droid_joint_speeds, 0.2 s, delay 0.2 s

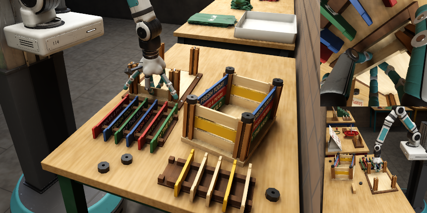R joints -14 34 125 23 22 -106, 456 141 50, -2 15 -99, -15 98 15, 20, tips 0 -18 146, 105 -34 135, 10 15 146, -10 15 146, -105 -34 136. Torso joints 723. Base. Camera 979 -702 558, -43 74 -51, 86 51 0

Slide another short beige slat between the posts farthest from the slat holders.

[0.00, -0.02, 0.00, -0.02, 0.02, 0.01, 0.87, 0.000, 0.000, 0.000, 0.006, -0.004, -0.005, 0.000, 0.000, 0.000, 0.000, 0.000, 0.000, -0.006, -0.003, -0.004, 0.000, 0.000, 0.000, 0.00]
